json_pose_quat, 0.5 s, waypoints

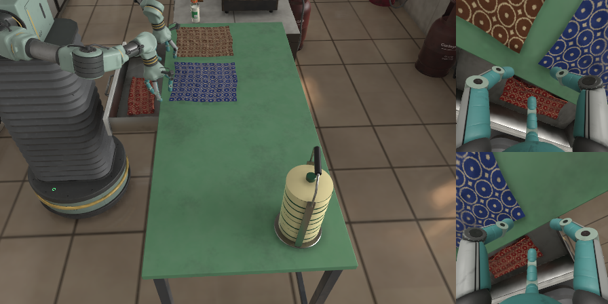R 567 -155 851, 14 -5 -99, -87 -49 -10, 69, tips 0 -43 147, 36 21 147, -37 21 147. L 581 146 850, 14 5 -99, 85 -52 9, 68, tips 0 42 146, 36 -21 147, -36 -21 147. Base. Camera 767 -1421 1847, 5 67 -74, 100 -7 1
{"right": {"position": [0.567, -0.155, 0.851], "rotation": [0.013, -0.859, 0.507, -0.075], "gripper": 0.069, "thumb": [0.000, -0.043, 0.147], "index": [0.036, 0.021, 0.147], "middle": [-0.037, 0.021, 0.147]}, "left": {"position": [0.581, 0.146, 0.850], "rotation": [0.012, 0.869, 0.489, 0.074], "gripper": 0.068, "thumb": [0.000, 0.042, 0.146], "index": [0.036, -0.021, 0.147], "middle": [-0.036, -0.021, 0.147]}, "base": [0.000, 0.000, 0.000]}

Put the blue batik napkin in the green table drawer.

{"right": {"position": [0.631, -0.156, 0.831], "rotation": [-0.024, -0.851, 0.525, -0.017], "index": [0.037, 0.021, 0.147], "middle": [-0.037, 0.022, 0.147]}, "left": {"position": [0.643, 0.146, 0.832], "rotation": [-0.026, 0.874, 0.486, 0.020], "gripper": 0.069, "middle": [-0.037, -0.021, 0.147]}}
